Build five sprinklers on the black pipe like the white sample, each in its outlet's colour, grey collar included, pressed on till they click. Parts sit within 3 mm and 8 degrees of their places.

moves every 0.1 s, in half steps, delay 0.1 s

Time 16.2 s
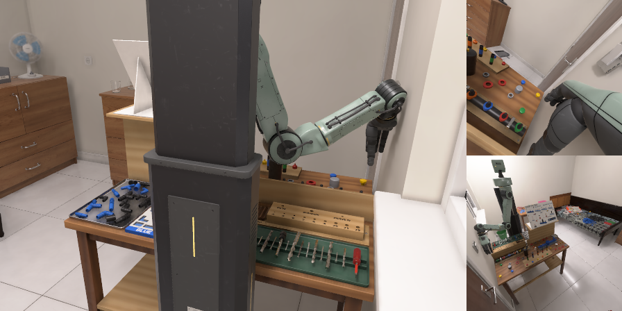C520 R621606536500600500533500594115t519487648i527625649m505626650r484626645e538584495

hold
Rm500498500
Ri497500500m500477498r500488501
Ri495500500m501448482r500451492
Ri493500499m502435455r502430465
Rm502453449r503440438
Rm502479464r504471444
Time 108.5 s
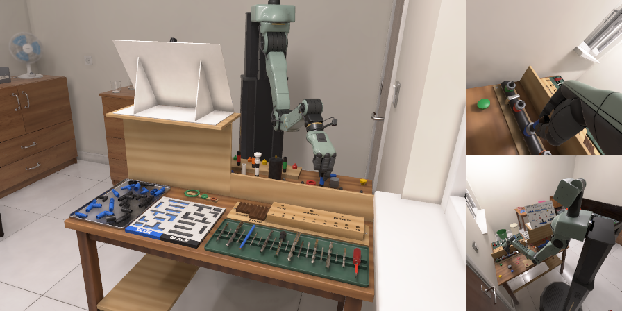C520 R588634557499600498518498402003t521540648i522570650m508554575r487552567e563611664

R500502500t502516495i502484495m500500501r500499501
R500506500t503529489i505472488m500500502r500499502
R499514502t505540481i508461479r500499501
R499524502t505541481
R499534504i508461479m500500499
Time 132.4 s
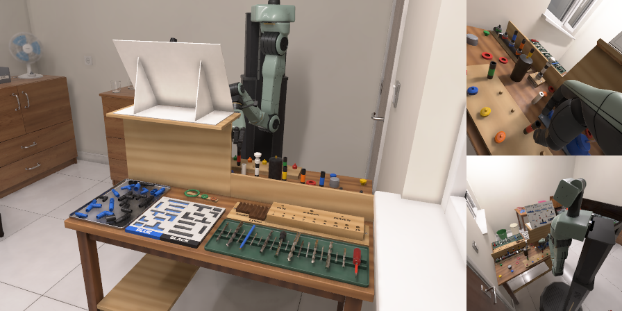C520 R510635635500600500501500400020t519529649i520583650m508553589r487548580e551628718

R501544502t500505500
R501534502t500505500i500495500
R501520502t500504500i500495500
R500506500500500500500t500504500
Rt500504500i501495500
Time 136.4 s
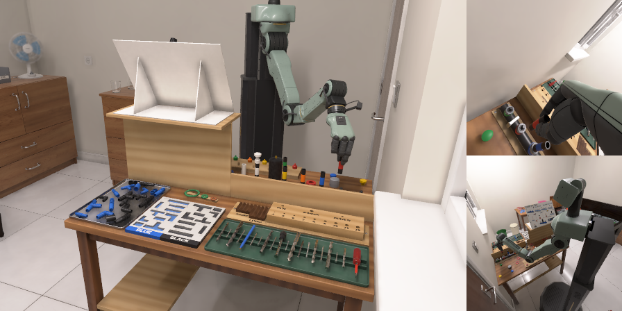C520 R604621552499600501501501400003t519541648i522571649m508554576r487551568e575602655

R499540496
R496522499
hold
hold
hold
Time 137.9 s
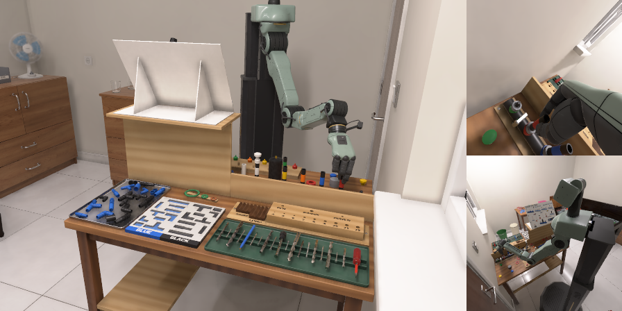C520 R604635551499600499501499400003t519541648i522571649m508554576r487551568e574605659

R500506500t505529488i505474489m500499502r500500501
R499514502t506540481i507463481m500499501
R499524502t506539481i507462480
R499534504i505461479m500500499
R497546505t509538481r500500499
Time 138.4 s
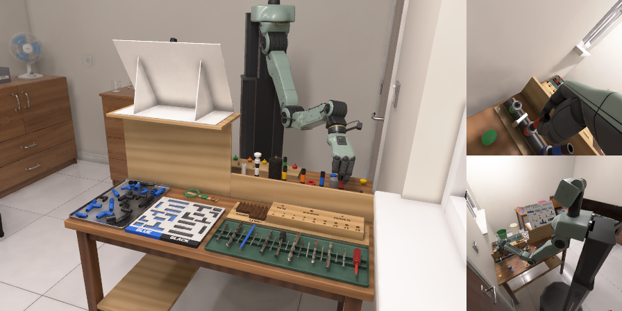C520 R604635551499600498501498400000t518543647i523571650m508553577r487551568e574606659

R497546505t508538481m500501499
hold
hold
R499528502t504520493i503479492
R498512501t501500500i500500501
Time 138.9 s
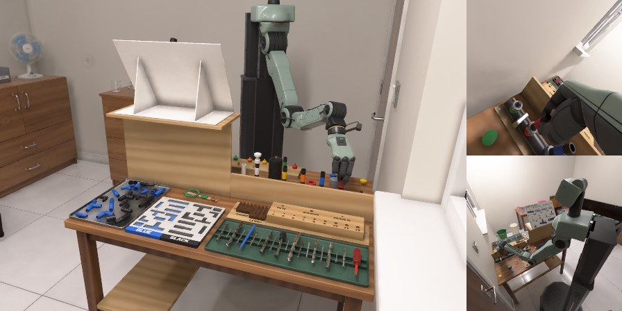C520 R605636551499600496501497400000t516544647i522571649m509554576r487551567e573606660

R498506501i500501500m500499500
R498500501t501500500
R498496501t501500500i500500499
R498496501t500499500i500500499
R499484498t500495500i500504500m500500501r500500501
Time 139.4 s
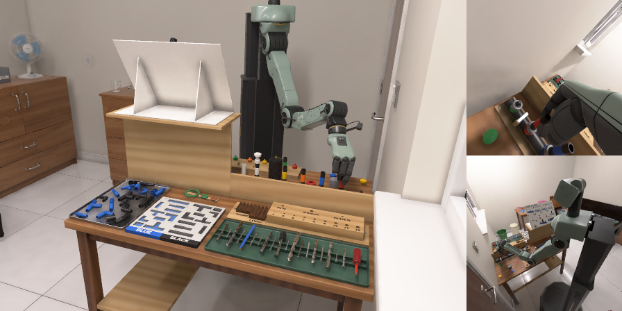C520 R604636551499600499501499400003t517541647i521574650m509553576r487551567e574606659

R498466501t502488500i499509500m500499506r500498506
R495446506t502489501i498510500m500499505r500499506
R490438517500498500500t502493501i499506500m499500507r500499506
R474452541i499501500m499500508r500499506
R457476567502498499500r500499506
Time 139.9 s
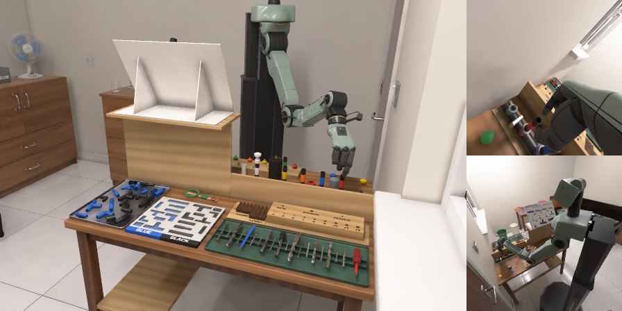C520 R603623554499600498502498400020t519530648i520584650m508552583r487550574e573606659

R447498582m500499504r500499504
R443512585502498499500m500500502
R441518586502496501500
R444518587504496501500
R444518587504496499500m500501501
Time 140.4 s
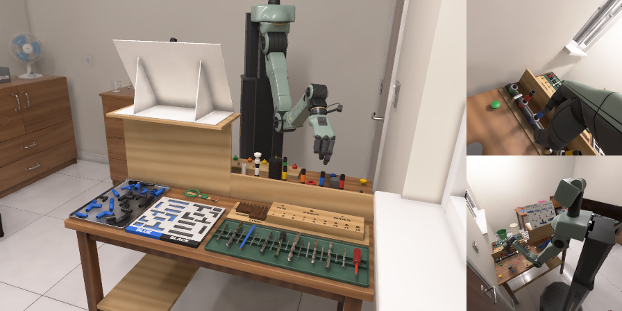C520 R588624576499600498504498400019t519529648i520584650m508552589r487549579e564618677

R444518587502496499500
R442518587502496501500
R444520587502496501500
R443520585502496499500
R445518584
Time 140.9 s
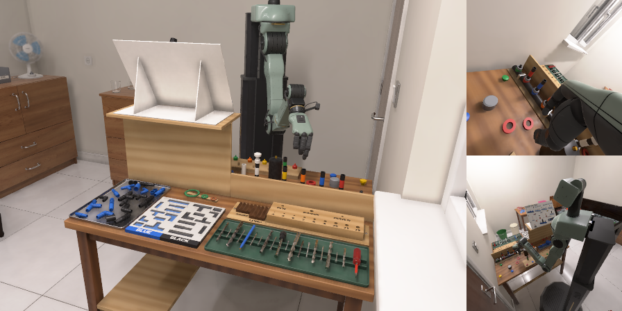C520 R574628598499600499507499400019t519529648i520584650m508552589r487548579e557625694

R451518576504498499500
R458518564
R472520541502498501500
R486520523
R495514510
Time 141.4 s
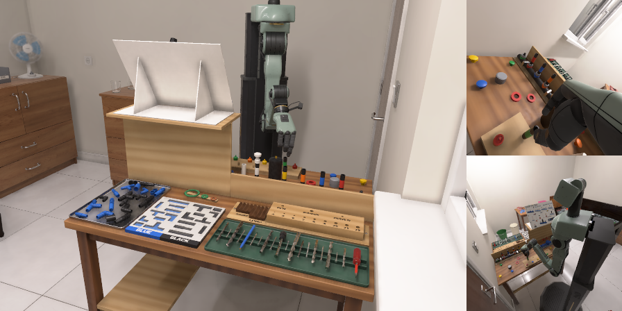C520 R561633617500600499510499400019t519529648i520584650m508552589r487548579e553628716

hold
hold
hold
R500520500t500503500i500498500
R500540500t501504500i501496500
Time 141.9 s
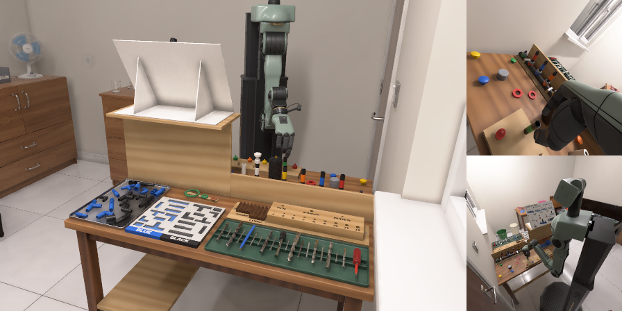C520 R561636618500600500510500400019t519530648i520583650m508552589r487548579e553628717

R500544500t501504500
R500534500t500504500i500496500
R501520502t500503500i500496500
Rt500503500
Rt500503500i500496500
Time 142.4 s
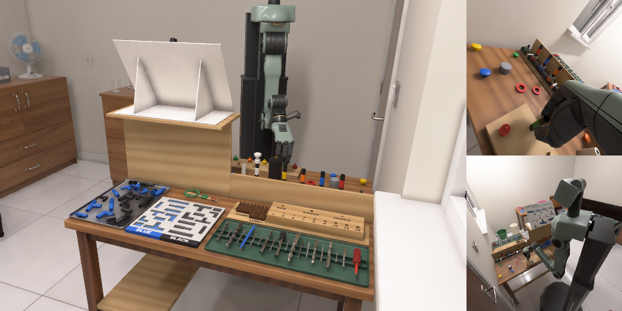C520 R561644618500600500510500400011t519535648i521578650m508552589r487548579e553628722

R500500500t500503500i500496500
Rt500503500i500496500
Rt500504500i501496500
Ri501496500
Rt500499500i500499500
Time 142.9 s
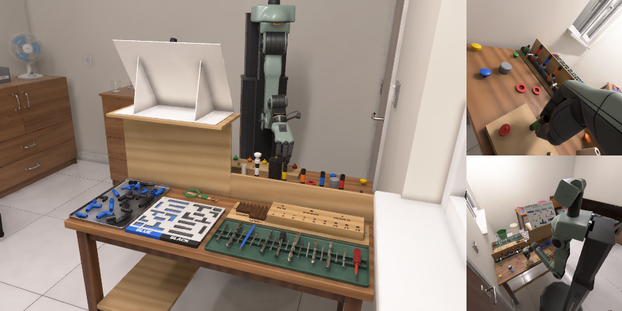C520 R561644618500600500510500400004t520539649i521573650m508553590r487548579e553628722

R500498500t500504499i500496499m500500499r500500499
R500490500t501509497i501491497m500500496r500500497
R499478498t502513496i502489496r500500496
R503470495m500500496
R511466487i502489497m500500496r500500497
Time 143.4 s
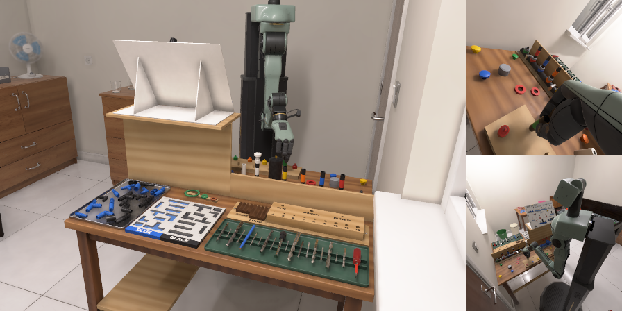C520 R561639617500600500510500400002t520541648i522571650m508553586r487549576e553629719

R531472464t501511497m500500496r500500497
R549480440m500500496r500500497
R562484426m500500496r500501497
R568484418i501489496r500501497
R569484416m500500497r500501497
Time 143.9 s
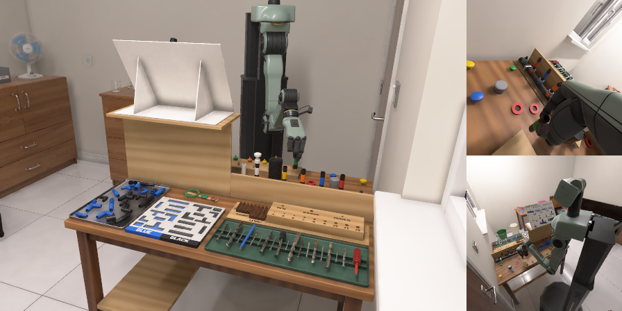C520 R575634601500600501510501400002t519541648i522571650m508553579r487549571e556626699

R570484417m500500497r500501497
R570484417
R569484416t502512497m500501498r500501498
R568486418
R568486418
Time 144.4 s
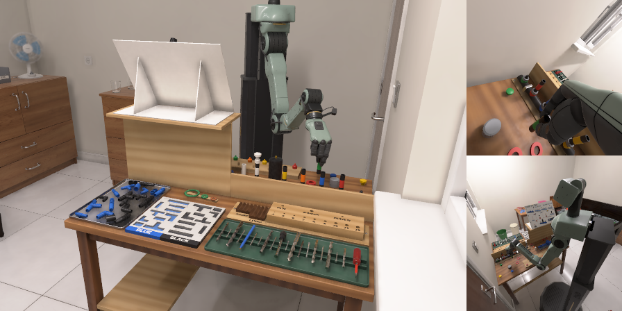C520 R592630580500600501510501400002t520541648i521571650m508554576r487551568e564620680

R570484417
R569484416
R567486416
R566486419
R562492426
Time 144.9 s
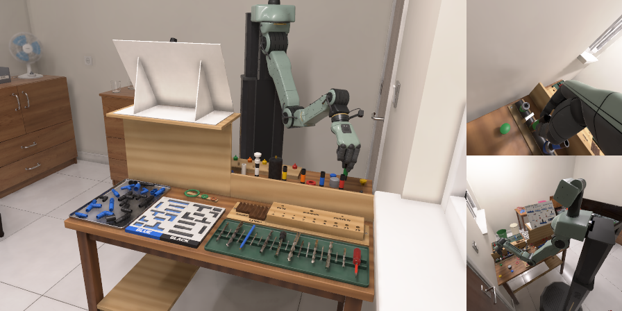C520 R614625555499600501510501400003t520541648i521571650m508554576r487551567e577603657

R553502437
R532516460
R513522482
R502516493
R498506499
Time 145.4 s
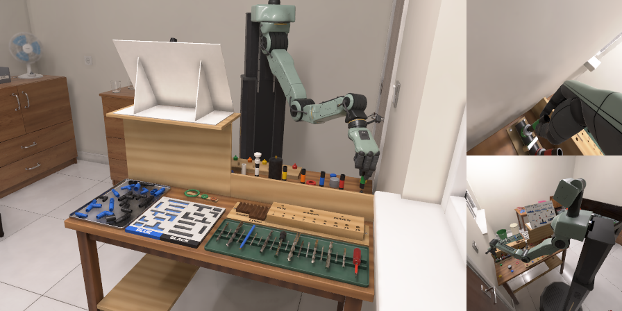C520 R622628545500600501510501400003t520541648i521571650m508554576r487551567e582595650

hold
hold
R499506502494500500500
R499510502492500500500
R499516502496500499500
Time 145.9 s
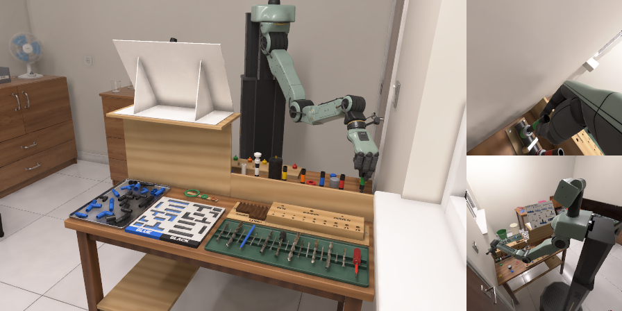C520 R621630545500600497510497401003t520541648i521571650m508554576r487551567e581597653

R500516500
R500522500
R500524500
hold
R499504502
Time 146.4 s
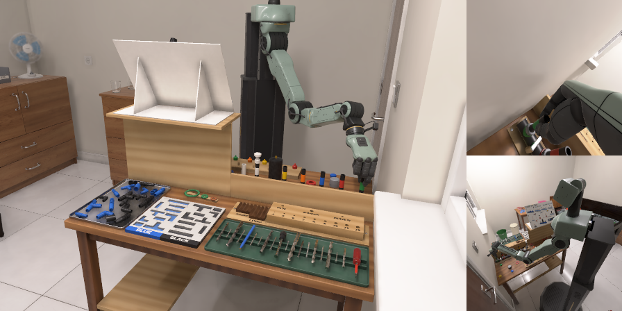C520 R621634545500600496510496401003t520541648i521571650m508554576r487551567e581599654

hold
hold
R500504500t502516494i502486495m500500501r500501501
R500508500t504529488i505474489r500500502
R501514502t506540480i508463480r500500501
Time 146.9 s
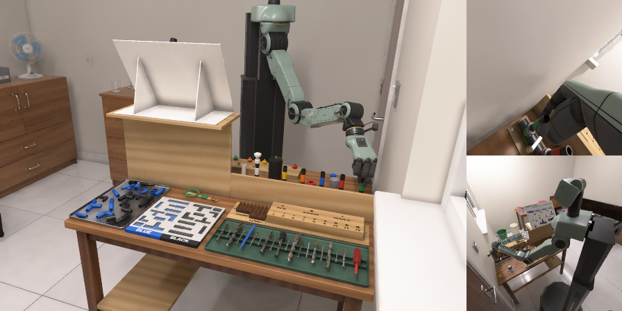C520 R621635545500600496510496401002t520542648i521571649m508554577r487551568e581599654

R499524502i508462480
R499536504t506539481m500500499
R497546505r500501499
R497546505t506539481i508461480
hold
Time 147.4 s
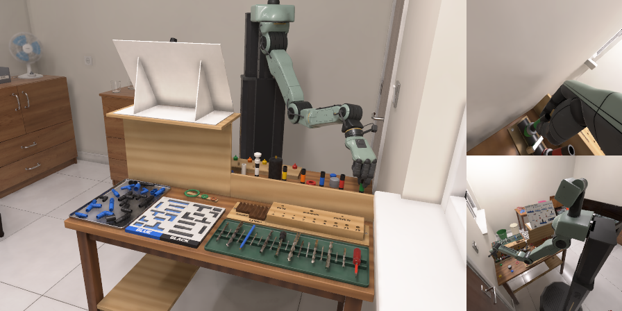C520 R621636545501600494510494401000t519543647i521571649m508554576r487552568e580600655

hold
R499528502t503520493i504479492
R500512500t501500500i500499500
R500506500t500499500i500500499
R500500500i499500500
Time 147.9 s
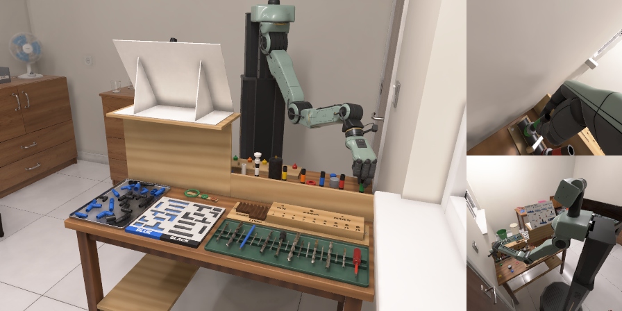C520 R621636545501600496510495401003t519541648i522572650m508554576r487552568e581599654

R500498500t500500499i500500499
R500494500t500499500
R500482500t500495500i499504500m500500501r500500501
R498466501t500489501i498509500m500500502r500498505
R495446510500496500500t500487501i498513500m500499508r500499506
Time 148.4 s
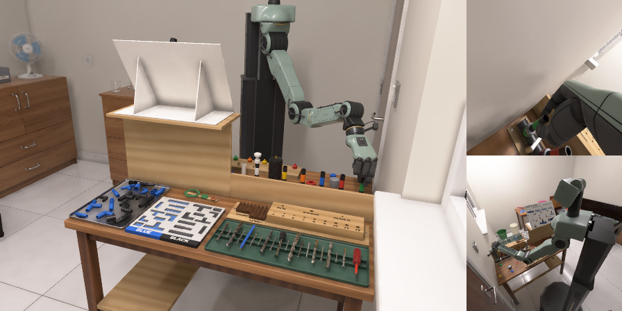C520 R621632545500600496510496401011t519536648i521577650m508554577r487551569e581598653

R488438522500494500500i499509500m500499505r500499506
R473460549500494500500i499504500m500499509r500499506
R457490575502494501500r500498505
R448512588502492501500m500500506r500498504
R447524592502488499500
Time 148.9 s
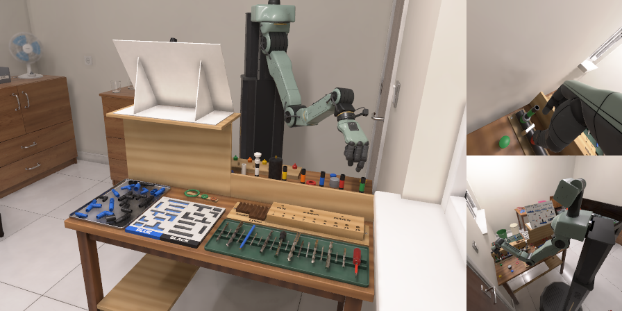C520 R614623558500600496515496401024t519526649i519586650m508552587r487549578e577605659

R446530595504486501500
R445530593504486501500m500500501r500500501
R447530592504484501500
R447530592504482501500
R448528594504482501500
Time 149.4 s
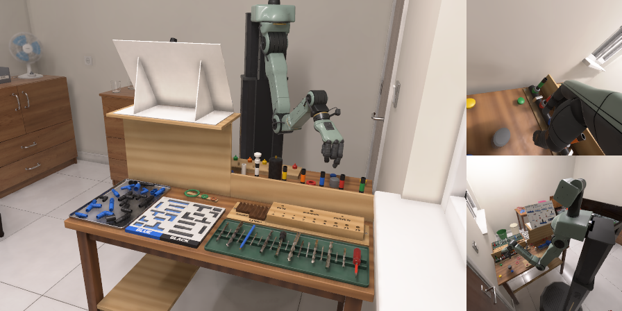C520 R598631586501600497530497405024t519526649i519586650m508552589r487548580e563622684

R448528594504482501500
R448530594504482501500
R447530592502484501500
R445528593502488501500
R447528592504488501500
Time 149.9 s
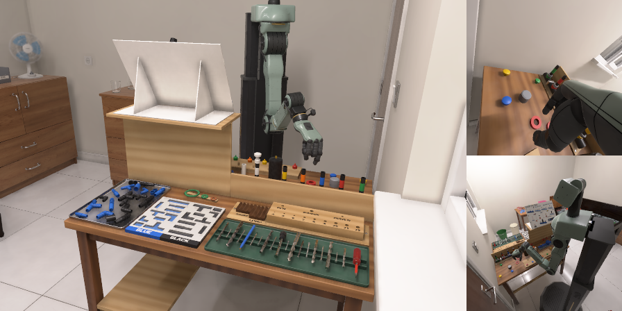C520 R584639612500600498544498410024t519526649i519586650m508552589r487548580e554628710

R453528584504490501500
R460528572502492501500
R472526548502494501500
R486524525502496501500
R495514510
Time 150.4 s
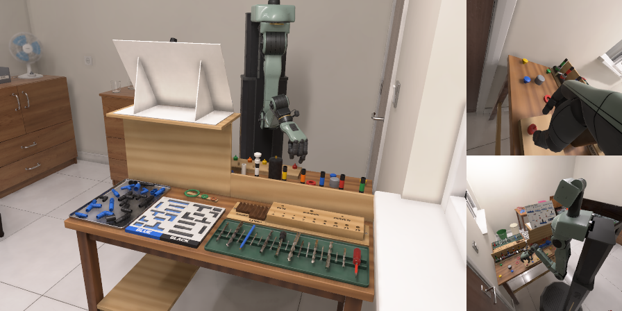C520 R575645628500600499550499413024t519526649i519586650m508552589r487548580e552628727

R499504502500498500500
R500500500
hold
R500502500t501502500
R500516500t500505500i500496500
R500530500
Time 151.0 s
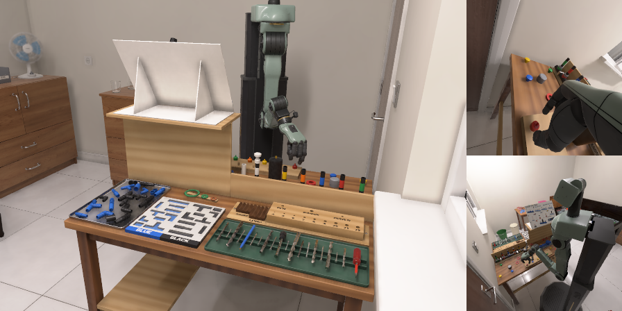C520 R574646628500600500551500414024t519526649i519586650m508552589r487548580e552628729

R500532500t500504500
R500526500t500504500i500496500
R500514500
Rt500504500i500496500
Rt500504500i500496500
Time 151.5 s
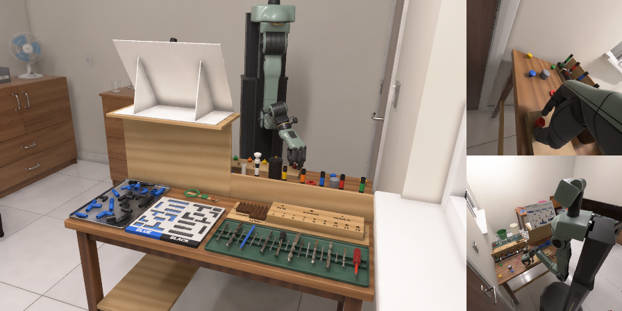C520 R574653628500600500551500414014t519533649i520581650m508552589r487548580e552628732

hold
Rt500504500i500496500
Rt500504500i500496500
Rt500499500i500496500
Ri500498500
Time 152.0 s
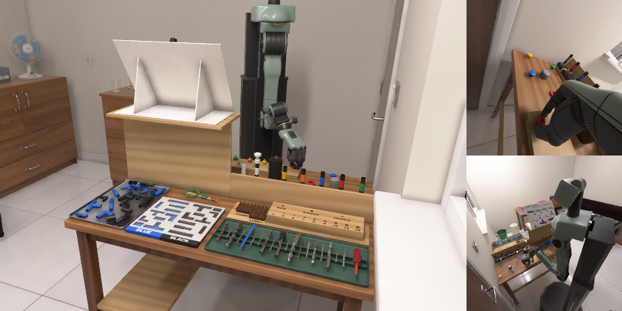C520 R574653629500600500551500414007t519537649i521576650m508552589r487548580e552628732

Rt501505499i501497499r500500499
Rt501511497i501494498m500500497r500500497
Rt501514496i501491497m500500496r500500496
Rt501512497
Ri501490497m500500496r500500496
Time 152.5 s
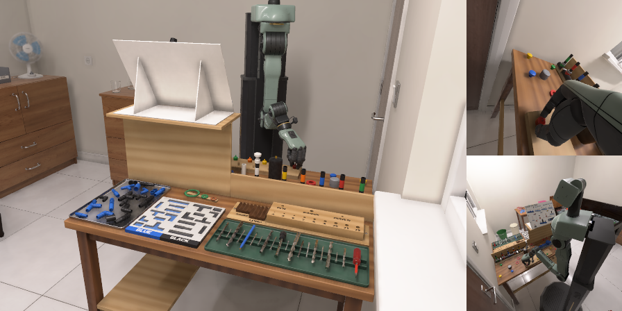C520 R574653628500600500551500414006t519539648i521574650m508553587r487548577e552628732

Rm500500496
Rm500500496r500500497
Rm500500496r500501497
hold
Rm500500496r500501497
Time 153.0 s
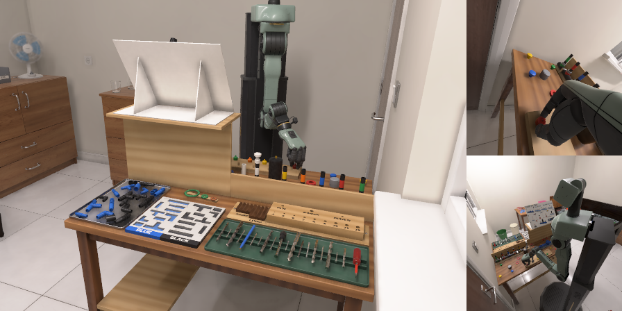C520 R574653629500600500551500414005t519539648i521574650m509553581r487549572e552628732

R500490500
R499480498m500501497r500501497
R501472496
R505468488500502500500
R515466466r500502499
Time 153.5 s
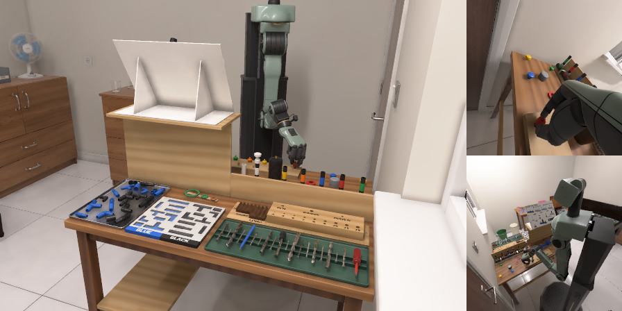C520 R574648628500600499551499414006t519539648i521574650m509554576r487550568e552628728

R525468441502502499500
R529468421502504499500
R531468414500504500500
R535468411498506501500
R535468411498506501500
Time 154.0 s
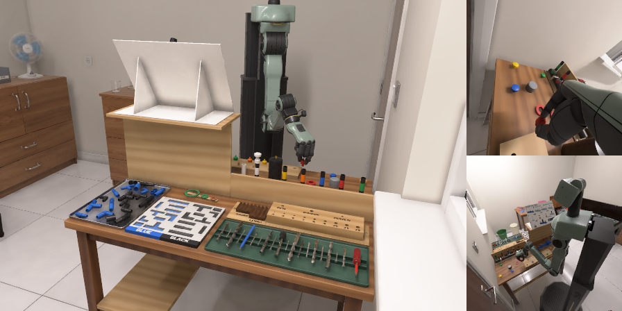C520 R582640609500600500548500412006t519539648i521574650m509554576r487552567e555627702

R535468411498506499500
R533470411498508499500
R533470413498508499500
R535468411498506499500
R535468411498506499500
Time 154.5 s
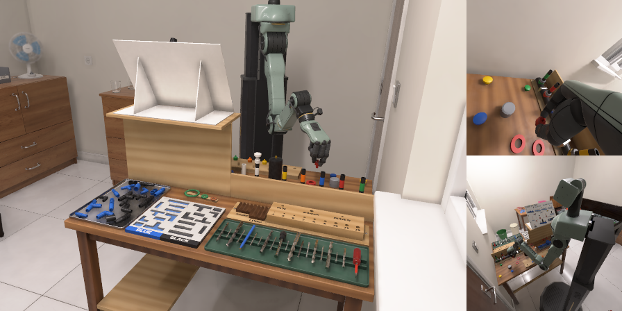C520 R590632586500600500542500409006t519539648i521574650m509554576r487552567e560621683

R533470411498506501500
R533470411498506501500
R533470413496506499500
R530474423
R525480437498502499500
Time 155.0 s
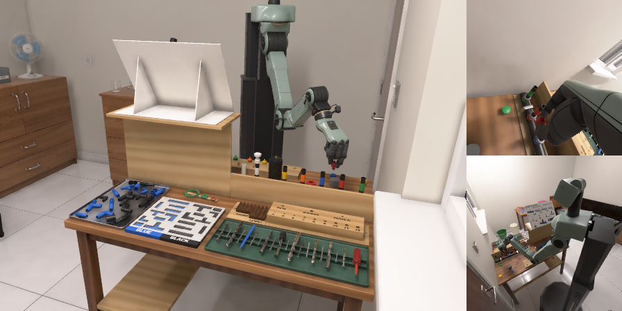C520 R601622560500600500537500407006t519539648i521574650m509554576r487552567e568606657

R514494456498504499500
R507508475
R504510491
Rt503510497
hold
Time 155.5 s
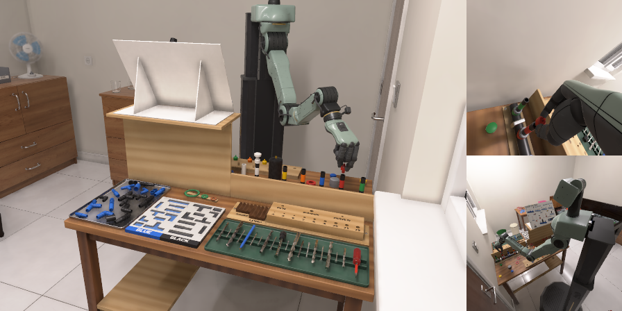C520 R604622551501600499535499407006t519539648i521574650m509554576r487552567e570602653

hold
R498506501
R498510501
R500514500
R500516500
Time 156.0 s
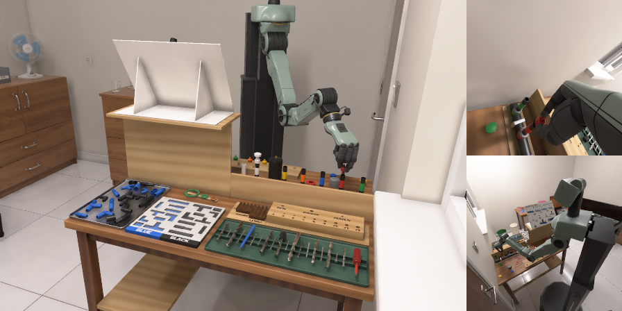C520 R604623551501600499535498407006t520539648i521574650m509554576r487552567e569602654

R501516502
R501514502
R500510500
hold
hold
